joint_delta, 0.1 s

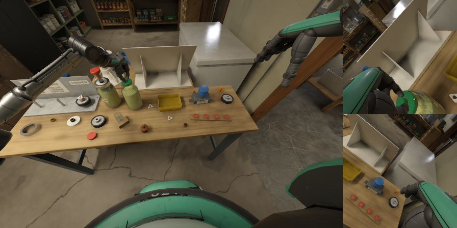R joints 23 72 20 135 78 -101 38, 376 -313 380, 0 0 -100, 100 0 0, 96, tips 15 -12 123, 21 106 124, 4 106 125, -13 107 122, -28 104 102. L joints 66 43 -56 91 55 -65 20, 616 165 203, 5 -2 -100, -94 35 -5, 5, tips 15 -33 124, 15 -61 125, 7 -45 63, -10 -42 56, -22 -41 51. Torso joints 272. Base. Camera 118 -8 557, 59 -7 -81, -10 -99 1

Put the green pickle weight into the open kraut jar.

L494500498502495505502495t501486496i503514495m500500500r500500500l500500500 B500500500
